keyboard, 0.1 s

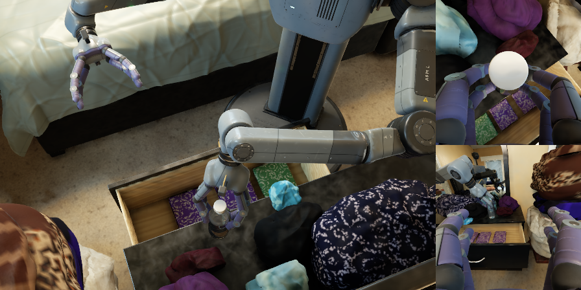R -297 1084 722, 40 7 -91, -92 4 -40, 151, tips 22 -87 176, 22 87 176, -22 87 176, -22 -87 176. L 15 1176 385, -14 84 -53, -97 -1 25, 43, tips 22 30 175, 22 -32 176, -22 -34 176, -22 31 175. Camera 1548, 1 89 45, 100 -1 0

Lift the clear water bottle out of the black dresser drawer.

L> f6 x15
